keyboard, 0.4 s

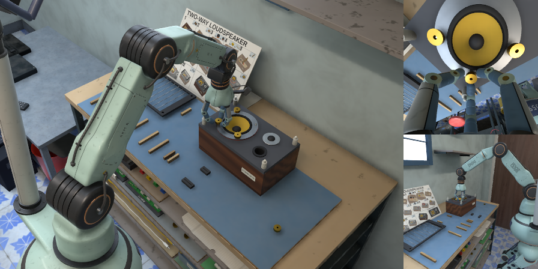R 59 959 1064, 0 100 1, -40 1 -92, 27, tips 0 -21 147, 18 11 147, -19 11 146. Base. Camera 1115, 0 70 72, 100 0 0

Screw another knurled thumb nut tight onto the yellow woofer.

> a1 r4 q51 index 1 0 0
